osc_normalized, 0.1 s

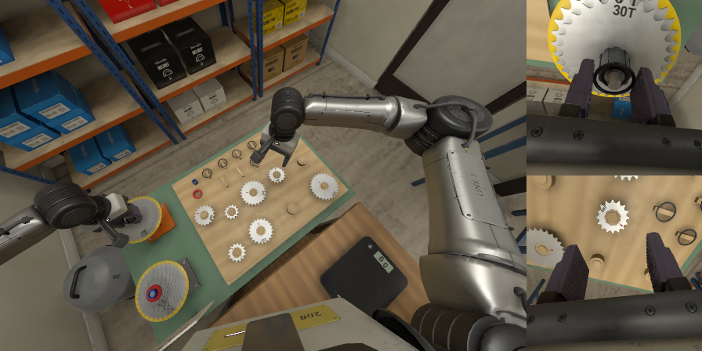R 459 -98 202, -13 11 -99, 64 77 0, 62. L 367 375 155, 0 0 -100, -41 91 0, 41. Base. Camera 215 -11 691, 35 -7 -93, -19 -98 0

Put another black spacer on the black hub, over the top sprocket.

[0.000, 0.000, 0.000, 0.000, 0.000, 0.000, -0.33, 0.000, 0.000, -0.010, 0.000, 0.000, 0.000, 0.31, 0.000, 0.000, 0.000]
